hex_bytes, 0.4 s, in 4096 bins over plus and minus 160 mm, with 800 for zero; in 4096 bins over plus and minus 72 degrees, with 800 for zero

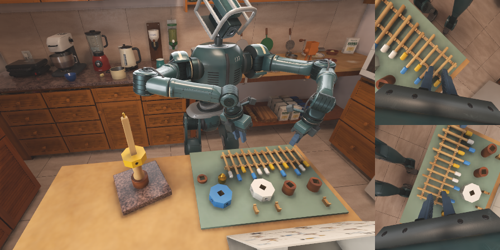R 199 488 617, 32 94 11, 63 -12 -77, 21. L 445 539 649, -11 98 18, 82 -1 57, 21. Base. Camera 655, -2 56 83, 100 3 0

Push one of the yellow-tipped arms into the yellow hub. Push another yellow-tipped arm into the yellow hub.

800800800800800800CE0800800800800800800CFE80083F828
